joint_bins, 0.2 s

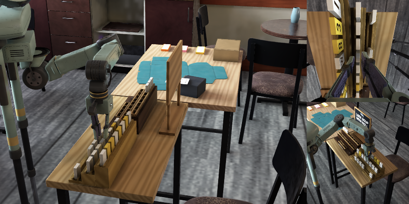R joints 10 112 84 95 68 93 7, 478 -443 125, 0 0 -100, -91 41 0, 19. Torso joints 584. Base. Camera 438 -1716 852, 16 89 -43, 98 -18 0

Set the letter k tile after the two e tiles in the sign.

128 127 129 129 129 127 127 39 128 128 128 128
